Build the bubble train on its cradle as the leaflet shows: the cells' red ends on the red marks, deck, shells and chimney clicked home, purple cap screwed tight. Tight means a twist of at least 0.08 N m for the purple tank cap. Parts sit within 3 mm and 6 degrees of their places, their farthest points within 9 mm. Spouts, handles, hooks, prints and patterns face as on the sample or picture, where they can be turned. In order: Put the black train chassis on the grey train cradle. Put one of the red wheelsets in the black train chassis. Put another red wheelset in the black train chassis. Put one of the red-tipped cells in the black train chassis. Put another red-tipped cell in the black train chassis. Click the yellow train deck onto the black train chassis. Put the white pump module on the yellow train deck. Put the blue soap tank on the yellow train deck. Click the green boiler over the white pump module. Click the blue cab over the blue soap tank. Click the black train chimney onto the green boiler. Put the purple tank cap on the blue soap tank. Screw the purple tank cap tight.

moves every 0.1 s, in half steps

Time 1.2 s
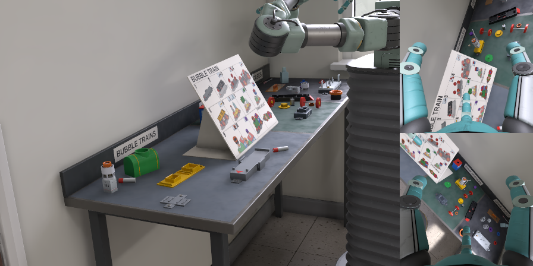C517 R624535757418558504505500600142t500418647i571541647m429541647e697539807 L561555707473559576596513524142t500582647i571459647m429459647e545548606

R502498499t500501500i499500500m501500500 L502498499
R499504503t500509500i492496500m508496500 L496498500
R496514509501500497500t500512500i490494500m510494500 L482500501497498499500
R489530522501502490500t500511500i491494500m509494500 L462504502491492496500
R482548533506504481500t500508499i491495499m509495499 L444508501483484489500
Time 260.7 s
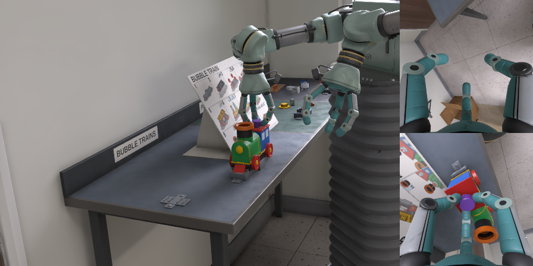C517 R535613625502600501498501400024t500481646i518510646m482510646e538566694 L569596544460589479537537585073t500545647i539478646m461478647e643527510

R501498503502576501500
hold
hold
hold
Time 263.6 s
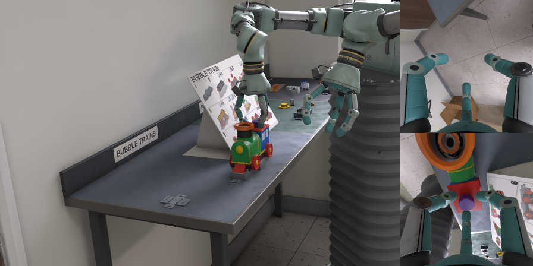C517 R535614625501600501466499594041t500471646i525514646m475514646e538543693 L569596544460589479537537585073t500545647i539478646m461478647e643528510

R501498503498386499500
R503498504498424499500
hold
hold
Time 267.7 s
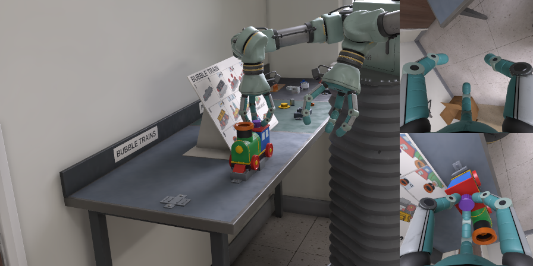C517 R535614625502600501508501400024t500480646i518510646m483511646e538565694 L569596544460589479537537585073t500545647i539478646m461478647e643527511

R501498503500532500500t500506498m504491497
R504498502500524500500i490500497
hold
hold
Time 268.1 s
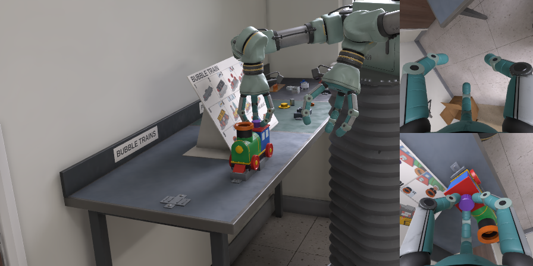C517 R535614625502600501494501400024t500480646i517510646m483510646e538566693 L569596544460589479537537585073t500545647i539478646m461478647e643527511

hold
R501498503
R501498503499502502500
hold
hold
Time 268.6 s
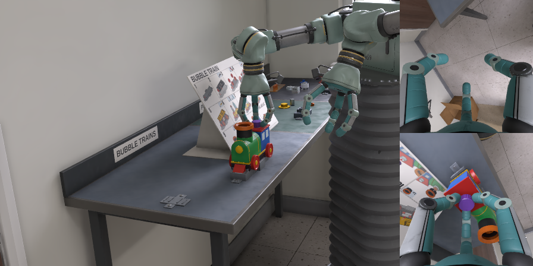C517 R535614625501600501494501400024t500480646i518510646m483510646e538567694 L569596544460589479537537585073t500545647i539478646m461478647e643527511

R501498503500502500500
Rt500504498i493500497m504494498
Rt500501499i498500499m501498499
R501496503t500499500i501500500m499500500
Rt500498500i501501500m498501500
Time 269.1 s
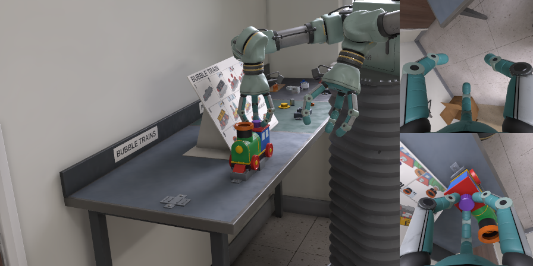C517 R535614625501600501493501400027t500479646i519510646m482511646e538566693 L569596544460589479537537585073t500545647i539478646m461478647e643527511

Rt500497500i502502500m497501500
Rt500496500i503503500m496502500
Rt500488500i510507500m489506500
Rt500481500i517510500m483510500
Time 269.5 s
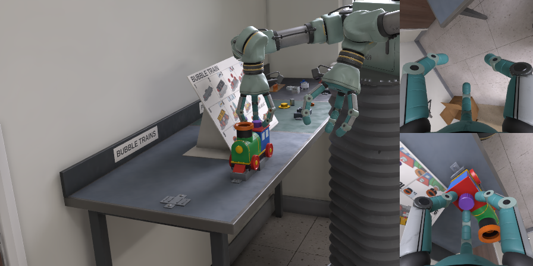C517 R535614625501600501493501400043t500470646i525515646m475515646e538566693 L569596544460589479537537585073t500545647i539478646m461478647e643527511

Rt500477500i520512500m480511500
hold
Ri509505500
Rm496502500
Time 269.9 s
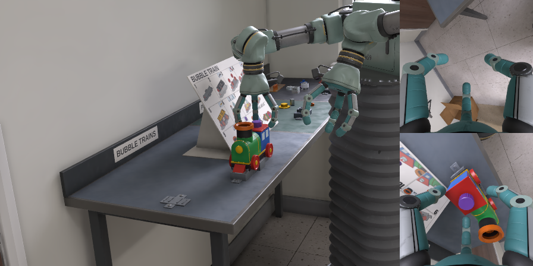C517 R535614625501600501493501400081t500451646i542524646m458524646e538566693 L569596544460589479537537585073t500545647i539478646m461478647e643527511

hold
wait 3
R504494502
R504484502
R504470502
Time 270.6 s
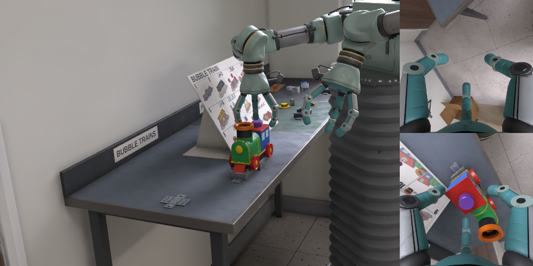C517 R535613625501600501493501400083t500450646i543525646m457525646e538566693 L569596544460589479537537585073t500545647i539478646m461478647e643527511

R501448503
R503430504499496502500
R512424511493476508500
R523428520489454517500
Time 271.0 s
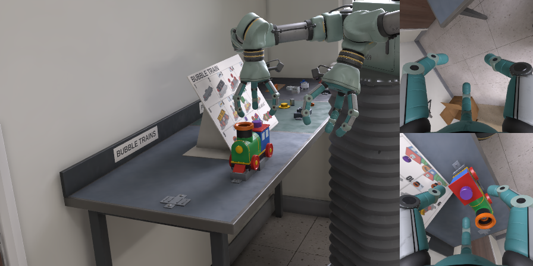C517 R536603625499600499499499400083t500450646i543525646m457525646e537560694 L569596544460589479537537585073t500545647i539478646m461478647e643527511

R531440526486434525500
R536448529485424531500
R537456532488420534500
R537462532491418536500e502476554
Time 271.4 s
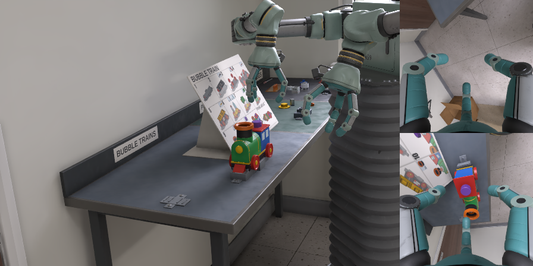C517 R540595629485598489539495408083t500450646i543525646m457525646e537554702 L569596544460589479537537585073t500545647i539478646m461478647e643527511

R539464533494418540500e504478550
R540466531497420542500
R541468534500424541500
R540468531501432539500
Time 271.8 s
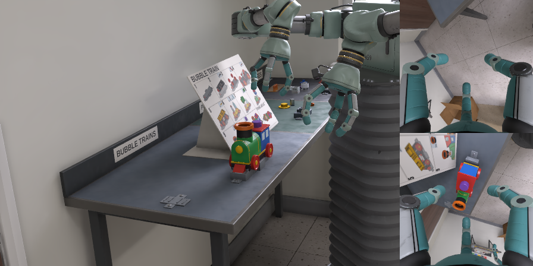C517 R546590633471593477574507433083t500450646i543525646m457525646e538550709 L569596544460589479537537585073t500545647i539478646m461478647e643527511

R536474529501450530500
R529478525503468520500
R520486518
R510490510502492505500
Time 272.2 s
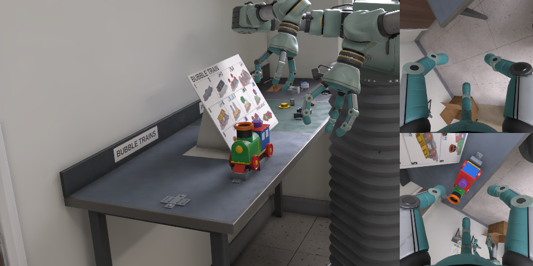C517 R550587637465589472583517447084t500450646i543525646m457525646e539545714 L569596544460589478537537585073t500545647i539478646m461478647e643527511

hold
hold
hold
R496506498501502498500t500504500i496498500m504498500
R489514491503502495500t500512500i490494500m511494500
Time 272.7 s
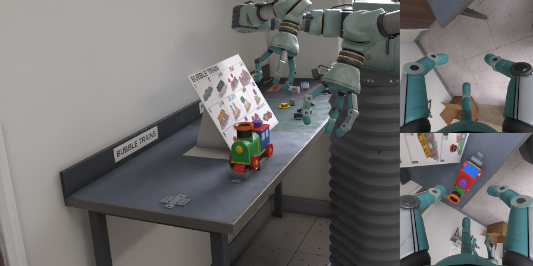C517 R550587637464589472584517448082t500451646i543525646m457525646e539545714 L569596544460589478537537585073t500545647i539478646m461478647e643527511

R477528480509504484500t500512500i490494500
R465540472516506475500t500511500i490494500m510494500
R454552463526510462500t500509498i488493497m512493497
R446560457531512453500t500502500i498499500m502499500
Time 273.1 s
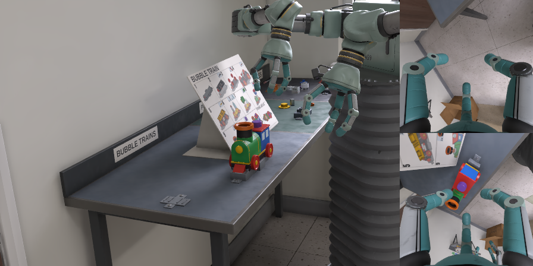C517 R545593633475595480584512447053t500465646i530517646m470517646e538548710 L569596544460589478537538585073t500545647i539478646m461478647e643527511

R446562457532512454500t500508499i491495498m509495498
R452556460529512459500t500519494i478487491m522487491
R460546469520508472500t500503499i495497499m505497499
R470534479511506483500t500492502i508505503m491505503
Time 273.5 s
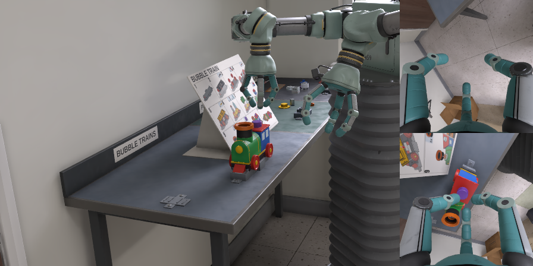C517 R539601627495600496582502443023t500478643i516509641m484509642e537551698 L568596544460589478537537585073t500545647i539478646m461478647e643527511

R483520489
hold
Rt500498501i504502501
R499498502500500500500
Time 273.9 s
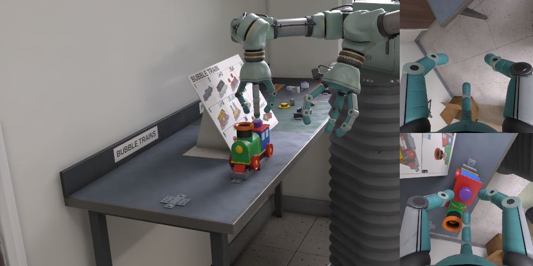C517 R536605625500600500581500442050t500467646i528517646m471516646e537553695 L569596544460589478537537585073t500545647i539478646m461478647e643527511

hold
hold
R501508503t500504500i496498500m503498500
R501520503t500505500m504498500
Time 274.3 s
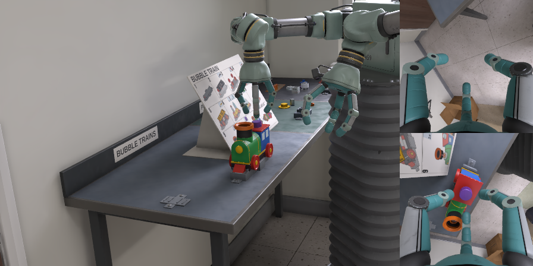C517 R535605625500600500581500442050t500467647i529517647m471517646e537553695 L569596544460589479537537585073t500545647i539478646m461478647e643527511

R501532503t500504499i496497499m504498499
R499536502t500514495i482490493m518490493
R501536503t500505498i494497498m505497498
R501530503t500510497i488493495m512493495
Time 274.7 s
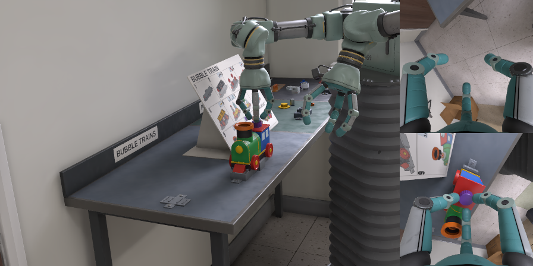C517 R535611625500600500581500442024t500478644i516510643m483510643e537556695 L569596544460589479537537585073t500545647i539478646m461478647e643527511

R501520503t500493503i509505504m492505504
R501510503i510505504
Rt500491503i512507505m489506505
Rt500496501i505503502m495503502
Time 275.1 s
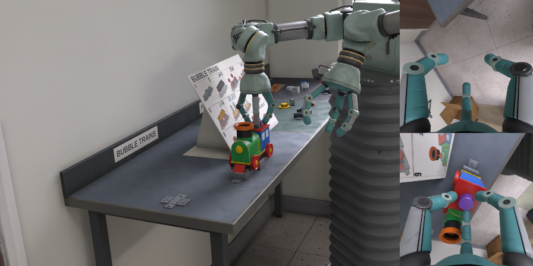C517 R535614625500600500581500442040t500472646i525514647m476514647e537558695 L569596544460589479537537585073t500545647i539478646m461478647e643527511

Rt500499500i501501500m499501500
hold
Rt500505500i495497499m505497499
R503496504500502500500t500509500i493496500m507496500
R501498503500506500500t500503499i495497498m505497498
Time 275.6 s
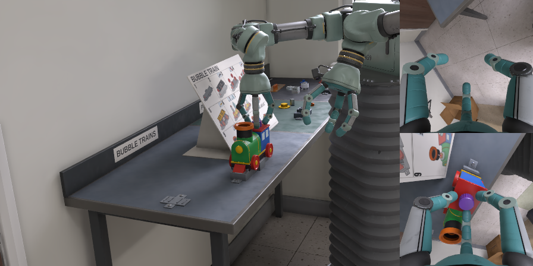C517 R535614625500600500581500442035t500475647i523513647m478513647e537558695 L569596544460589479537537585073t500545647i539478646m461478647e643527511

R501498503500508500500t500502500i498499500m502499500
R502498501500510500500t500504500i496498500m504497500
R504498502500514500500t500504501i497498501m502498501
R504498502500518500500t500504500i496498500m503498500
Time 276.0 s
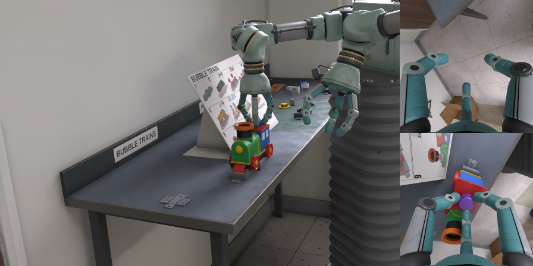C517 R535614625500600500578500437027t500479647i519511647m481511647e537559695 L569596544460589479537537585073t500545647i539478646m461478647e643527511

R503498504499522502500t500502499i497498499m503498499
R501498503499524502500t500505497i493496496m507496496
R501498503500518500500t500509496i489494494m511493494
Ri489495495m510493495
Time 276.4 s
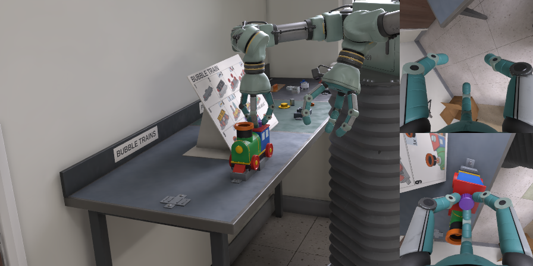C517 R535614625500600500571500430025t500479646i519510646m483511646e537560695 L569596544460589479537537585073t500545647i539478646m461478647e643527511

Ri489496495m508493495
hold
Ri489497495
hold
R502496501500502500500
R502496501500512500500t500507497i490497496m507493497
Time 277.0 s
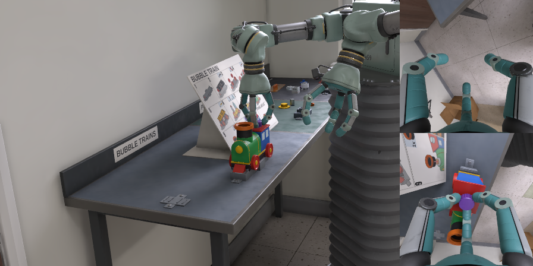C517 R535614625500600500569500428025t500480646i518510646m483511646e537560695 L569596544460589479537537585073t500545647i539478646m461478647e643527511

R503496504500522500500
R503498504499530502500i490498496m506493497
R503498504499532502500t500506497
R501498503500524500500m506492496
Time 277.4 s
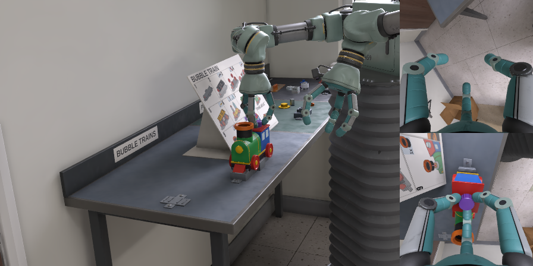C517 R535614625500600500559500419024t500480646i518509646m483512646e537561695 L569596544460589479537537585073t500545647i539478646m461478647e643527511

R501498503500514500500
hold
Ri490500497m505491497
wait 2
Rt500503499i495500498m502496498
Rt500499500i500499500m501500500
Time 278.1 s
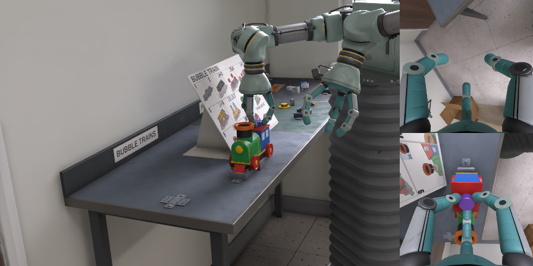C517 R535614625500600500554500416024t500480646i518509646m483511646e537561695 L569596544460589479537537585073t500545647i539478646m461478647e643527511

R501496503t500498500i501501500m499501500
Rt500497500i502501500m498501500
Rt500497500i503502500m496502500
Rt500492500i507505500m492504500
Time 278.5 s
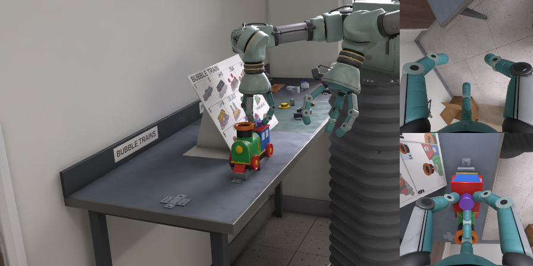C517 R535614625500600500554500416030t500477646i521510646m481513646e537561695 L569596544460589479537537585073t500545647i539478646m461478647e643527511

Rt500484500i514509500m485507500
Rt500478500i519513500m480510500
Rt500481500i517511500m482509500
Ri511507500
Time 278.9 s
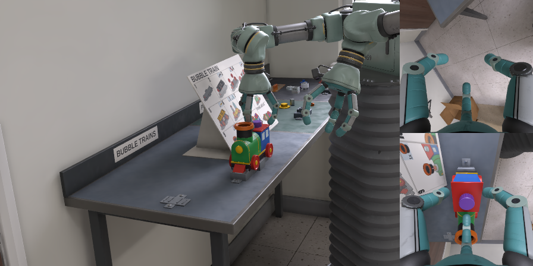C517 R535614625500600500554500416071t500455646i538522646m464521646e537561695 L569596544460589479537537585073t500545647i539478646m461478647e643527511

Rm492504500
Rm493504500
Rm493504500
Rm493504500
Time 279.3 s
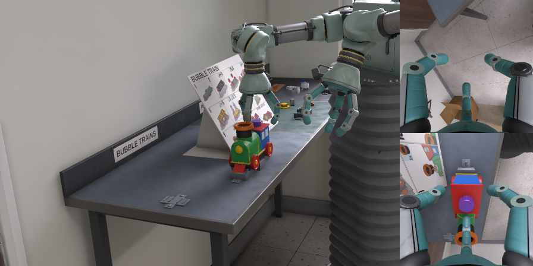C517 R535614625500600500554500416081t500451646i543525646m460523647e537561695 L569596544460589478537538585073t500545647i539478646m461478647e643527511

Rm493504500
R502496501m493503500
R502488501
R500476500
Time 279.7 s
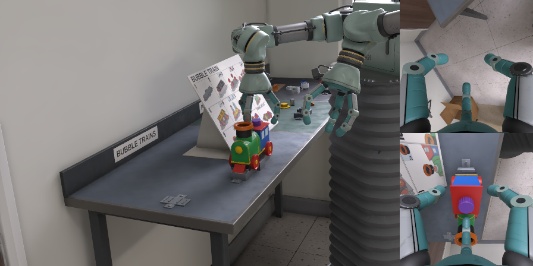C517 R535613625500600500554500416084t500451646i543525646m456525647e537561695 L569596544460589478537537585073t500545647i539478646m461478647e643527511

R500456500
R502434501
R511422506496486507500
R523420517489462517500m501500499
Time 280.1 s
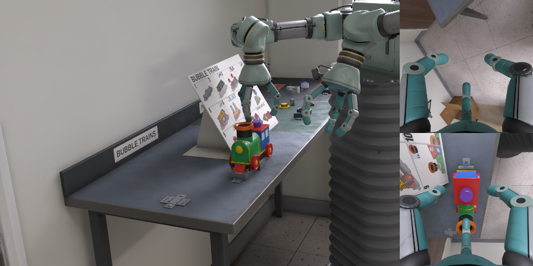C517 R535605625499600500555500416086t500451646i543525646m452527647e537555695 L569596544460589479537537585073t500545647i539478646m461478647e643527511

R535428528485440526500m504498500
R541440537483426534500
R545448539485420540500
R547454540489418544500
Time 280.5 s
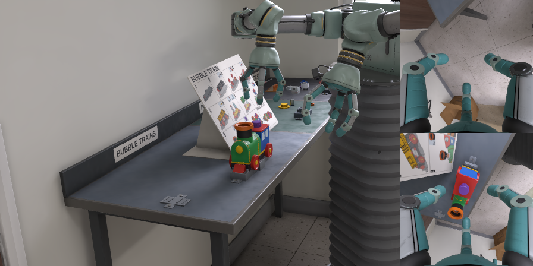C517 R540596628487599491577504436084t500451646i543525646m456525647e537548704 L569596544460589479537537585073t500545647i539478646m461478647e643527511

R546456537493420546500
R546462537495426545500
R542466535498440537500
R539472533499458527500
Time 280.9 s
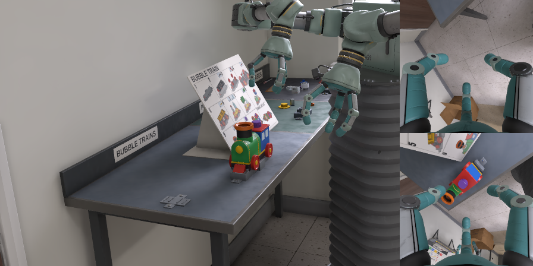C517 R547589634468592476594526476084t500451646i543525646m456525647e539542713 L569596544460589479537537585073t500545647i539478646m461478647e643527511

R529478525500476516500
hold
hold
hold
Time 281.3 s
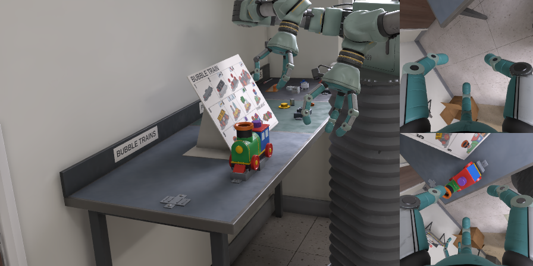C517 R550586637465589472594533486083t500451646i543525646m456525647e540540715 L569596544460589478537537585073t500545647i539478646m461478647e643527511

hold
hold
hold
hold
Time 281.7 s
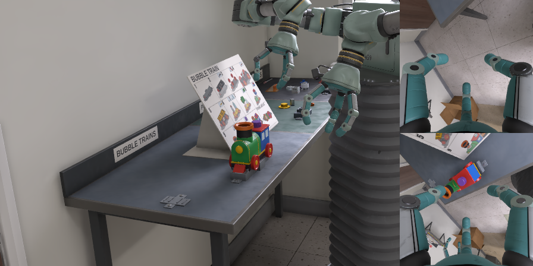C517 R550586637465589472594533486083t500451646i543525646m456525647e540540715 L569596544460589478537537585073t500545647i539478646m461478647e643527511

hold
hold
hold
hold
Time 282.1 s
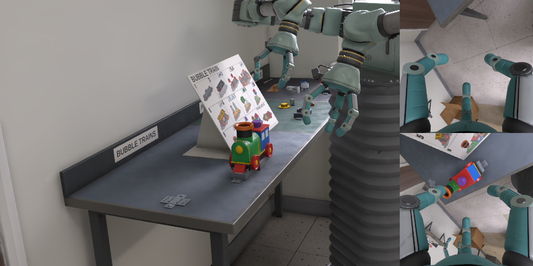C517 R550586637465589472594533486083t500451646i543525646m456525647e540540715 L569596544460589478537537585073t500545647i539478646m461478647e643527511

done
